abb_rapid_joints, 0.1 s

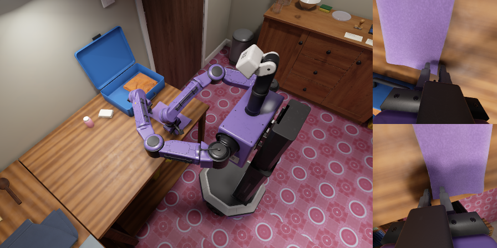R joints 105 -21 71 67 -36 -102 115, 399 162 17, -1 -18 -98, -3 -98 18, 25. L joints 87 31 91 68 -53 -100 -113, 619 161 16, 0 -18 -98, -2 98 -18, 25. Torso joints 606. Base. Camera -75 630 1085, 35 -43 -83, -80 -60 -3
T_ROB_R: MoveAbsJ [105.4,-20.5,70.9,66.5,-35.8,-101.9,115.2], vmax, fine, tool0;
T_ROB_R: g_MoveTo 24.7;
T_ROB_L: MoveAbsJ [87.3,31.5,91.1,67.8,-53.1,-99.7,-112.7], vmax, fine, tool0;
T_ROB_L: g_MoveTo 24.6;
Set_torso [606.3];
Set_base [0.0,0.0,0.0];

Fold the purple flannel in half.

T_ROB_R: MoveAbsJ [105.3,-20.6,70.9,66.4,-35.8,-101.9,115.1], vmax, fine, tool0;
T_ROB_R: g_MoveTo 24.6;
T_ROB_L: MoveAbsJ [87.1,31.4,91.0,67.8,-53.2,-99.4,-112.8], vmax, fine, tool0;
